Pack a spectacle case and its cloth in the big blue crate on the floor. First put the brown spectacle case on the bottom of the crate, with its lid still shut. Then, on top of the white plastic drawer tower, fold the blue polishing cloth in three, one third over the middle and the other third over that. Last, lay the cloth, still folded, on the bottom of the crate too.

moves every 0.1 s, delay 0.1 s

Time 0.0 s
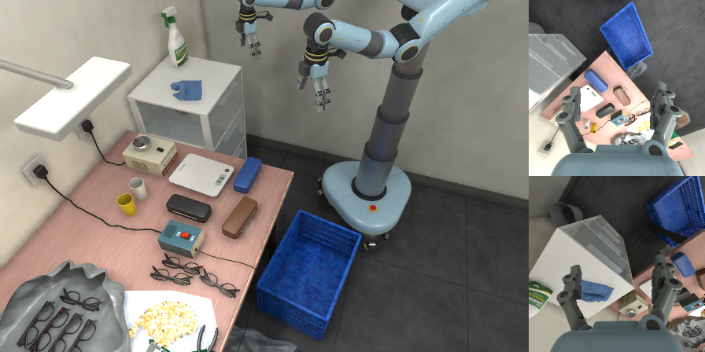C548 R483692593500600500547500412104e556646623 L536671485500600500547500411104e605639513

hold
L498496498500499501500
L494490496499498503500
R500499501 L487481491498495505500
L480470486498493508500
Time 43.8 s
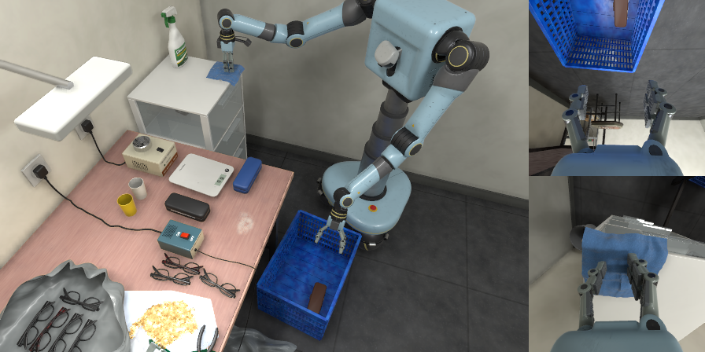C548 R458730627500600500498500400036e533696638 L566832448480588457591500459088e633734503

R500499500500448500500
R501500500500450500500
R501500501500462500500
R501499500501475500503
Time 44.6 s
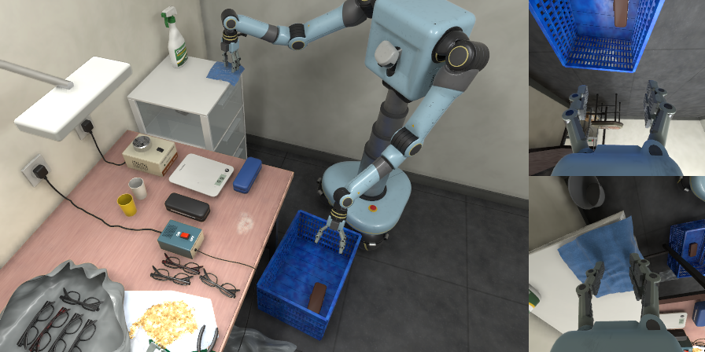C548 R459729626491600505580510441043e535700639 L565832448480588457591501459088e633734503

R508493495508491514500
R508493496508491514504
R508494495508490514500
R508495496508490514503
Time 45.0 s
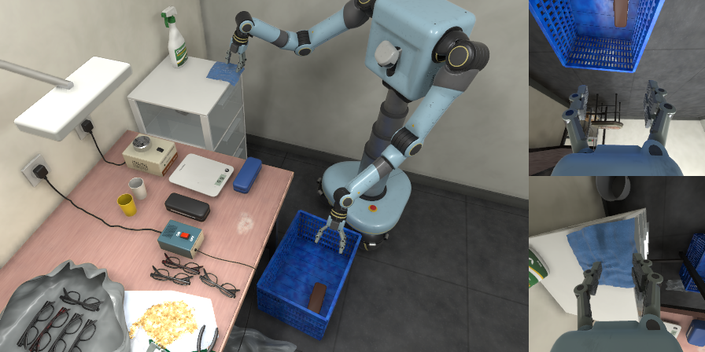C548 R463726624469594514583534455051e543709643 L565832448480588457591501459088e633734503

R507496496508491513500
R507497495508492514500
R509499495507495516500
R510500495506498517503
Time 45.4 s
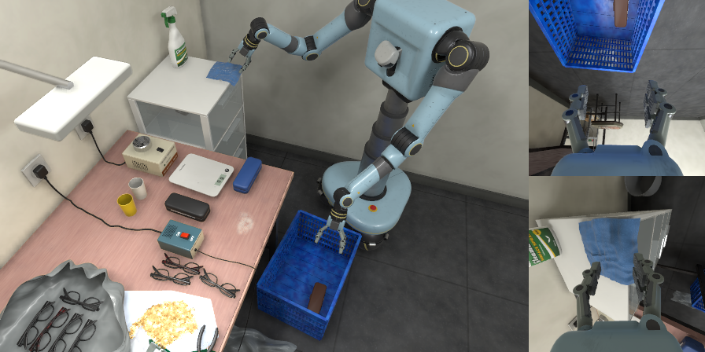C548 R466724622447583519578556471054e552718646 L565832448480588457591501459088e633734503

R509502495506500517500
R508504495507500518500
R508506496507500518500
R508507497506500518500
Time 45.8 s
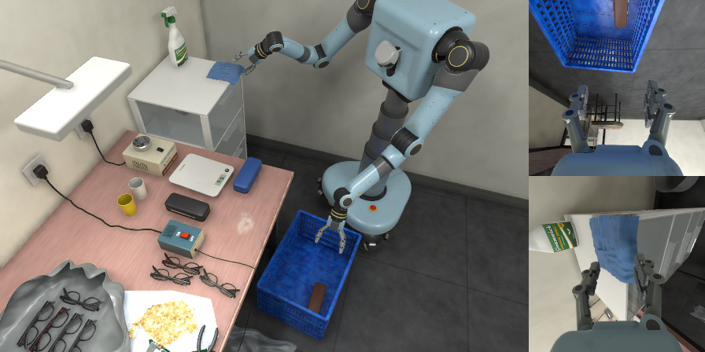C548 R470725620428564526560577479057e565728646 L565832448480588457591501459088e633734503

R505513498506500517500
R501520499506500515500
R495522501504500512500
R489520504503500509500
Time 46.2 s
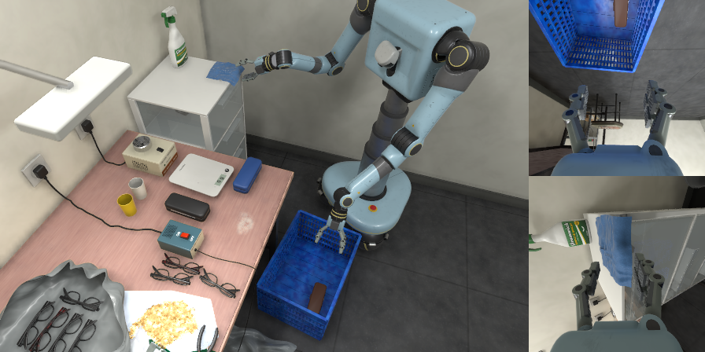C548 R471732619415543531540590486057e581736642 L565832448480588457591501459088e633734503

R486512506
R485504505
R490500503
hold
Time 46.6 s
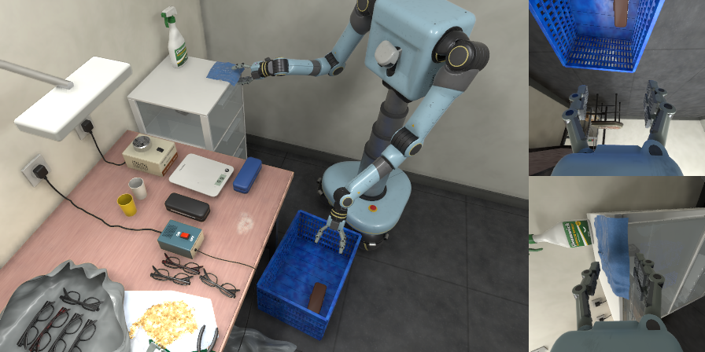C548 R465736621413537531535593487057e582736642 L565832448480588457591501459088e633734503

hold
hold
R499499501500500500495
R498499501500500500477
R500498500
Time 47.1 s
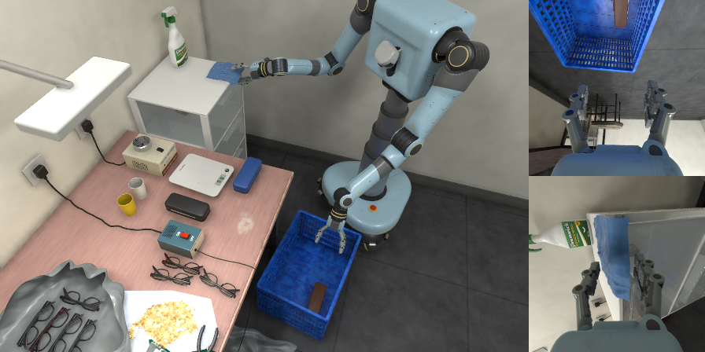C548 R464736621413537531535593487057e581736643 L565832448480588457591501459088e633734503

R503497499500500500460
R505496499500500500460
R505496499500500500460
R503498499500500500465
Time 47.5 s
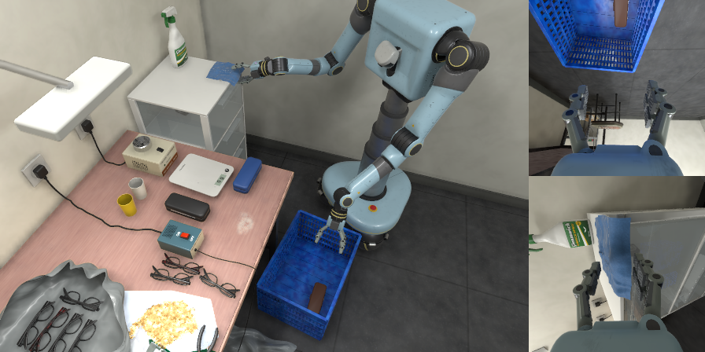C548 R465735621413537531535593487050e581736643 L565832448480588457591501459088e633734503

hold
hold
R501500500500500500493
R501499500500500500493
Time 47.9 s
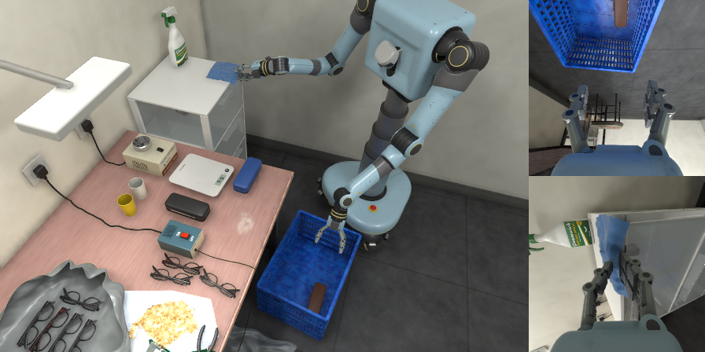C548 R466735621413537531535593487015e581736643 L565832448480588457591501459088e633734503

hold
R500499500500500500495
R500500500
hold
